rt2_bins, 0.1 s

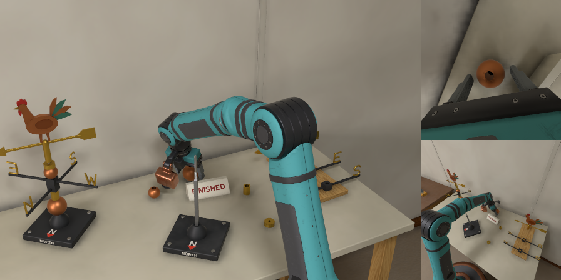R 784 -188 30, 12 -35 -93, -94 -35 1, 82. Camera -389 770 992, 65 -59 -48, -67 -74 -1

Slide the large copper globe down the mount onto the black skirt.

0 128 128 128 128 128 128 65
